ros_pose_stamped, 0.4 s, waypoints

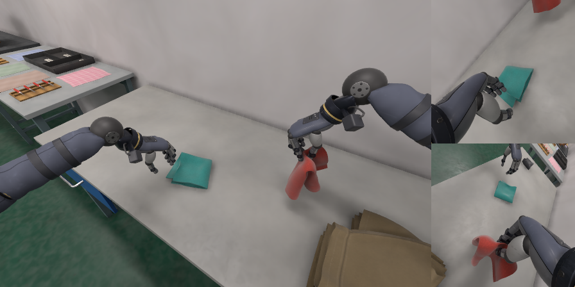R 506 -247 1004, -11 -21 -97, 42 88 -24, 5, tips 13 28 125, 20 48 125, 3 48 126, -13 47 122, -28 49 110. L 556 177 907, 0 -1 -100, -67 74 -1, 42, tips 15 -18 124, 21 -75 126, 4 -75 126, -13 -76 122, -27 -78 109. Base. Head 0 42. Camera 134 0 1387, 74 0 -67, 0 -100 0
right_pose: {position: {x: 0.5055, y: -0.2465, z: 1.0035}, orientation: {x: -0.219, y: -0.968, z: 0.115, w: 0.031}}
right_gripper: {position: 0.0055}
right_thumb: {thumb_x: 0.0126, thumb_y: 0.0280, thumb_z: 0.1253}
right_index: {index_x: 0.0200, index_y: 0.0484, index_z: 0.1250}
right_middle: {middle_x: 0.0028, middle_y: 0.0485, middle_z: 0.1263}
right_ring: {ring_x: -0.0128, ring_y: 0.0475, ring_z: 0.1217}
right_little: {little_x: -0.0280, little_y: 0.0491, little_z: 0.1095}
left_pose: {position: {x: 0.5564, y: 0.1775, z: 0.9074}, orientation: {x: -0.358, y: 0.934, z: -0.004, w: 0.001}}
left_gripper: {position: 0.0422}
left_thumb: {thumb_x: 0.0152, thumb_y: -0.0180, thumb_z: 0.1244}
left_index: {index_x: 0.0212, index_y: -0.0752, index_z: 0.1259}
left_middle: {middle_x: 0.0038, middle_y: -0.0753, middle_z: 0.1257}
left_ring: {ring_x: -0.0127, ring_y: -0.0756, ring_z: 0.1216}
left_little: {little_x: -0.0272, little_y: -0.0779, little_z: 0.1094}
base: {forward: 0.0000, left: 0.0000, turn_left: 0.000}
head: {pan: -0.001, tilt: 0.731}

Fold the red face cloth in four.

right_pose: {position: {x: 0.5025, y: -0.2463, z: 1.0214}, orientation: {x: -0.289, y: -0.936, z: 0.193, w: 0.061}}
right_gripper: {position: 0.0002}
right_thumb: {thumb_x: 0.0168, thumb_y: 0.0520, thumb_z: 0.1181}
right_index: {index_x: 0.0201, index_y: 0.0393, index_z: 0.1214}
right_middle: {middle_x: 0.0041, middle_y: 0.0424, middle_z: 0.1226}
right_ring: {ring_x: -0.0126, ring_y: 0.0470, ring_z: 0.1212}
right_little: {little_x: -0.0278, little_y: 0.0496, little_z: 0.1095}
left_pose: {position: {x: 0.5564, y: 0.1777, z: 0.9074}, orientation: {x: -0.358, y: 0.934, z: -0.004, w: 0.001}}
left_thumb: {thumb_x: 0.0151, thumb_y: -0.0181, thumb_z: 0.1244}
left_index: {index_x: 0.0212, index_y: -0.0751, index_z: 0.1259}
left_middle: {middle_x: 0.0039, middle_y: -0.0753, middle_z: 0.1257}
left_ring: {ring_x: -0.0131, ring_y: -0.0754, ring_z: 0.1215}
left_little: {little_x: -0.0271, little_y: -0.0781, little_z: 0.1094}
